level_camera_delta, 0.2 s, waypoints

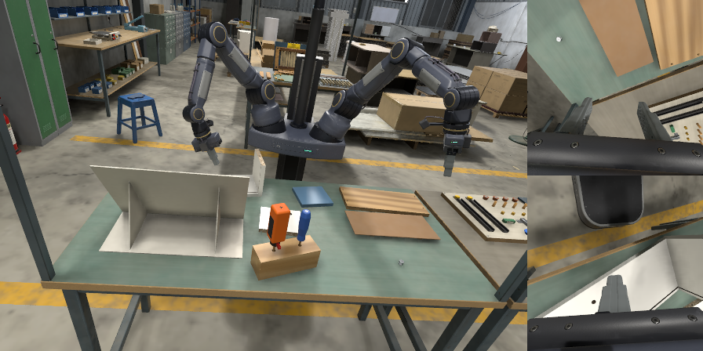R -138 606 1149, 42 91 1, 90 -41 -14, 0. L 641 397 861, 18 98 -10, 47 0 88, 64. Base. Camera 682, 5 49 87, 99 -11 0

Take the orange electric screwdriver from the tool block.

R500500501500500500500 L500500500500500500500 B518498439
